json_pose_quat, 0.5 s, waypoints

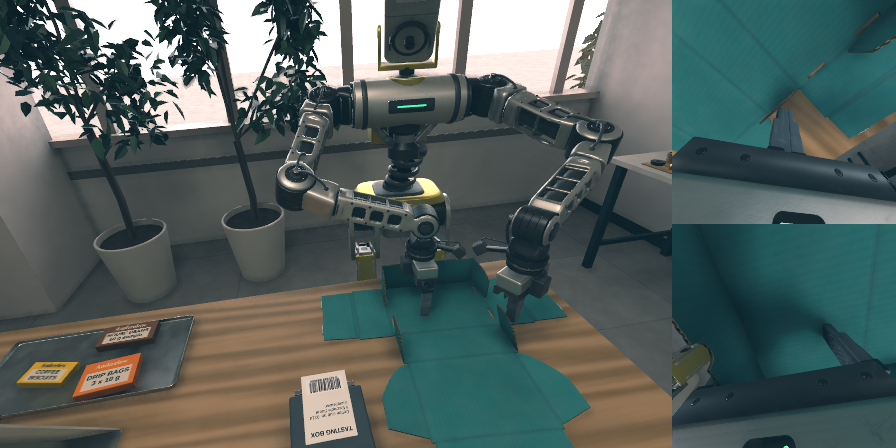R 360 -25 15, -1 0 -100, 100 3 -1, 103. L 498 132 67, 0 1 -100, -57 82 0, 0. Base. Camera 1007 -223 584, -88 1 -48, 4 100 -6
{"right": {"position": [0.360, -0.025, 0.015], "rotation": [0.002, -0.696, -0.718, 0.002], "gripper": 0.103}, "left": {"position": [0.498, 0.132, 0.067], "rotation": [0.002, -0.297, 0.955, 0.003], "gripper": 0.000}, "base": [0.000, 0.000, 0.000]}

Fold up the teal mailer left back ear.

{"right": {"position": [0.359, -0.027, 0.007], "rotation": [0.017, -0.693, -0.720, 0.015]}, "left": {"position": [0.500, 0.096, 0.022], "rotation": [0.002, -0.684, 0.729, 0.001]}}
